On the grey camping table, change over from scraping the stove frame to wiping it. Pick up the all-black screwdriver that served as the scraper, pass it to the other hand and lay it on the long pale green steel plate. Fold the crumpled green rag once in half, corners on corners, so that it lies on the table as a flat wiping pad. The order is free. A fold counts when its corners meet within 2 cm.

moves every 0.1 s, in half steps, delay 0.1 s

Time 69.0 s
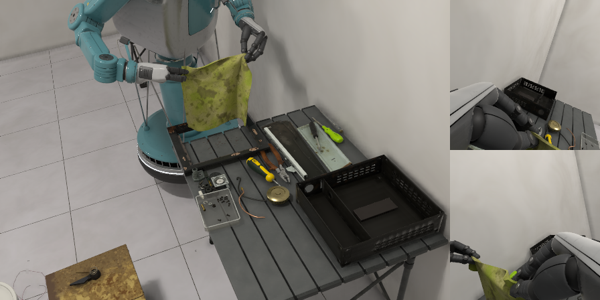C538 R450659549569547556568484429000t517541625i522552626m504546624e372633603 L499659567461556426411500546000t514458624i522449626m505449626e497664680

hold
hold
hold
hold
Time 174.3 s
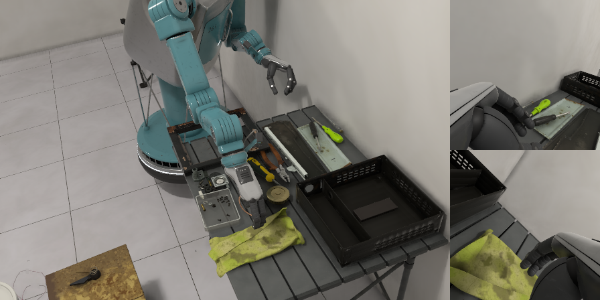C538 R496707451500600498533499406060t515509624i521584625m504584625e464682538 L525701581493561421401505513020t515471624i521436625m504436625e489696690

R526498526502500500500
hold
hold
R500500500
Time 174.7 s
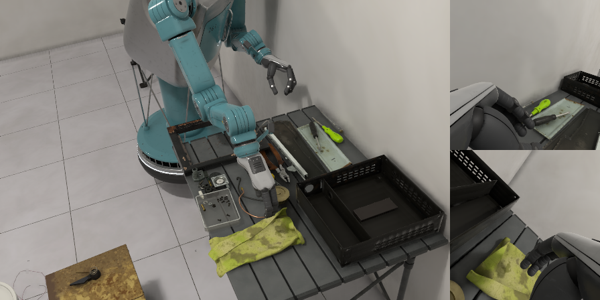C538 R503707457500600499533499405060t515509624i521584625m504584625e469683543 L525701581493561421401505513020t515471624i521436625m504436625e489697690

R500500500
Rt500503500i500497500m500498500
R502500498500504500500t500509500i500492500m500492500
R504500496500512500500t500513500i500488500m500488500
R507500493500522498500t500511500i500488500m500488500
R511500489500532498500t500510500i500495500m500495500e516492499
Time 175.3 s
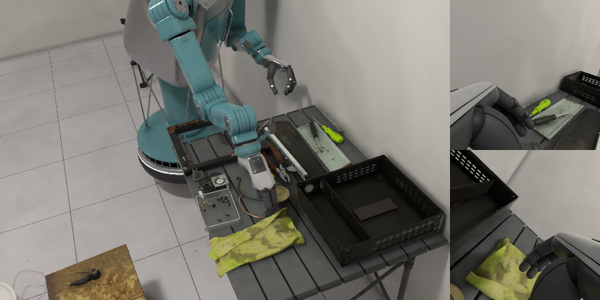C538 R503707457500600500529500404045t515517624i521576625m504577625e469682542 L525701581493561421401505513020t515471624i521436625m504436625e489697690

R513500489500538498500t500502500i500495500m500495500e511490493
R513498487498538498500t500503500e515488493
R513500489498538496500m500498500
R513500489498538496500t501513497i499492498m500495498
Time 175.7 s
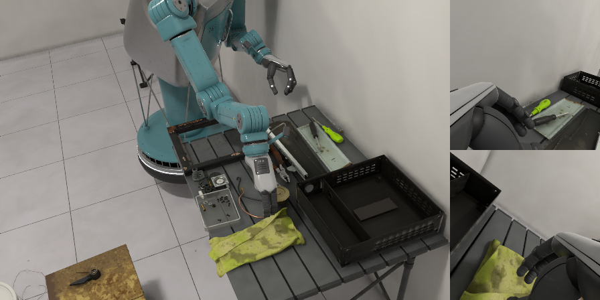C538 R505706454502600499504499400030t515524624i521568625m504569625e473680541 L525701581493561421401505513020t515471624i521436625m504436625e489697690

R513500489500538498500t500501500i500499500m500499500
R513498487500538498500
R513498487498538498500i500504501
R513500489498538498500
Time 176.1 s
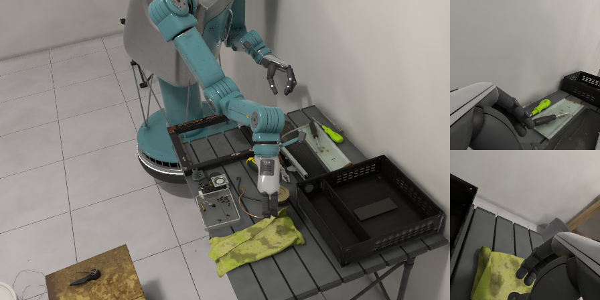C538 R508707452504600498476499403023t515528624i521566625m504566625e479676540 L525701581493561421401505513020t515471624i521436625m504436625e489697690

R513500489498538498500i500501500
R511498487500538496500
R513498487500538496500
R513500489500538498500
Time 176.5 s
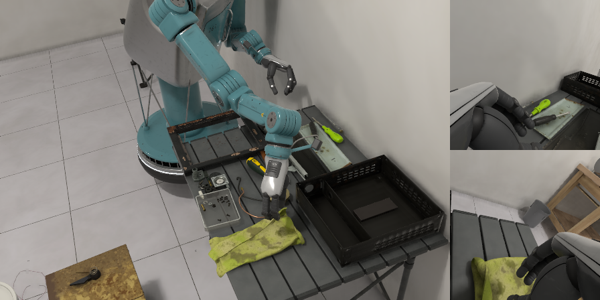C538 R511706449505600496448499415026t515526624i521567625m504567625e486666535 L525701581493561421401505513020t515471624i521436625m504436625e489697690

R513500489498538498500
R513498487498536496500
R511498489498528498500
R505500494500520498500
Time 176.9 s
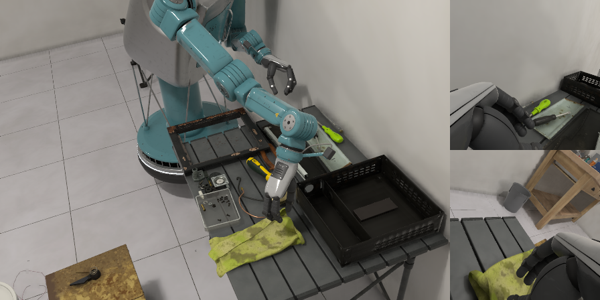C538 R514706446505600494429499430026t515526624i521567625m504567625e489656529 L525701581493561421401505513020t515471624i521436625m504436625e489697690

hold
R500500500500504500500
hold
hold
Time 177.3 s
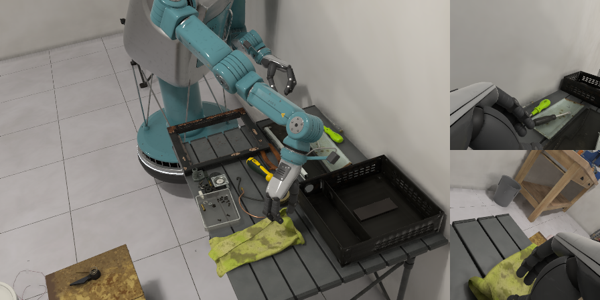C538 R514706446505600493423500437026t515526624i521567625m504567625e490648525 L525701581493561421401505513020t515471624i521436625m504436625e489697690

hold
R504506500498500494500t500501500i500499500
R508514499495498488500
R510524499493498483500
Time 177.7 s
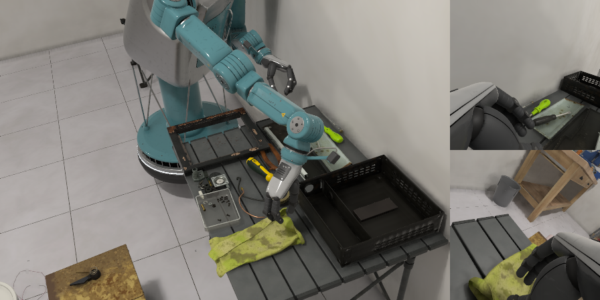C538 R515706446506599492422500437026t515526624i521567625m504567625e490649525 L525701581493561421401505513020t515471624i521436625m504436625e489697690

R510530497490498479500
R508534499491498483500
R504532498
R502530500498500496500
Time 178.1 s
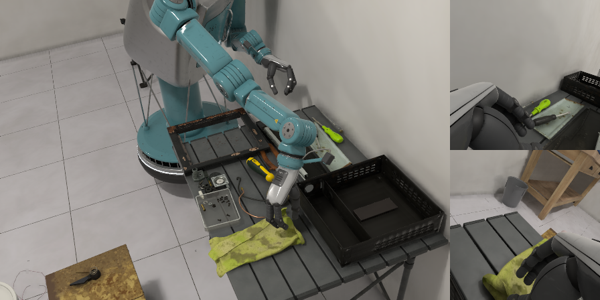C538 R517712445519597487424506436025t515527624i521567625m504567625e488659530 L525701581493561421401505513020t515471624i521436625m504436625e489697690

R498526498
R498524500
R500516498
hold
